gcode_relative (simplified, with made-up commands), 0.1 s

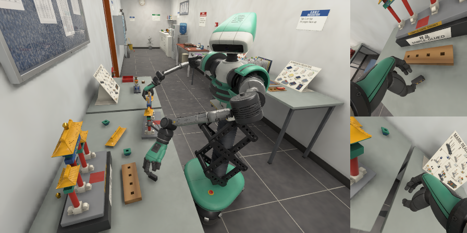R 498 -425 83, -1 0 -100, 100 -9 -1, 25, tips 15 27 124, 24 67 125, 7 66 125, -10 40 66, -21 39 59. L 545 346 71, -1 0 -100, -73 -69 0, 35, tips 15 -21 124, 24 -72 125, 6 -72 125, -10 -40 66, -21 -39 59. Base. Camera 584 909 672, -21 -84 -50, -98 22 3

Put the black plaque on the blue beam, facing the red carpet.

T1 G91 G1 X0.0 Y0.0 Z0.0 A0.0 B0.0 C0.0 S24.7
T2 G91 G1 X-0.3 Y0.2 Z-1.7
